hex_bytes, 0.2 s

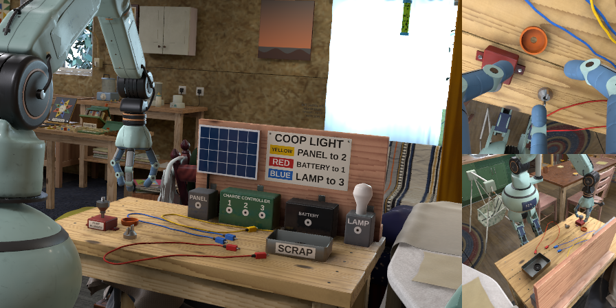R -234 316 1494, 1 100 -1, 86 -1 -52, 59, tips 0 -38 146, 32 18 147, -32 19 147. Base. Camera 431, 1 15 99, 100 -6 0

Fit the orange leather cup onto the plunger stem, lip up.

8F47498B880C80494C95D800800800800800800800800800800800800
